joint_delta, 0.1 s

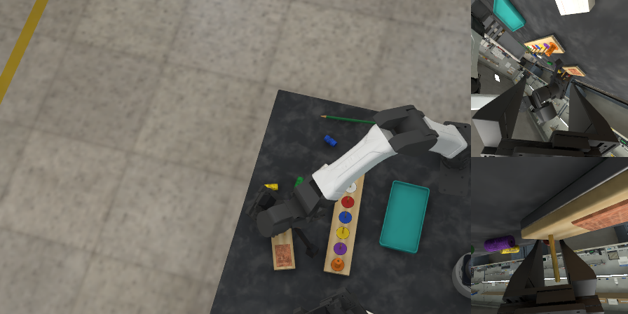R joints 37 36 89 26 127 48, 501 -65 13, 67 -25 -70, 36 93 1, 30. L joints 7 -13 130 35 34 -26, 301 141 119, 16 -85 -50, 79 42 -46, 75. Camera 342 571 1801, 13 -40 -91, -98 -17 -7

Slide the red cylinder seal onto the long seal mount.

R500499502497499497500
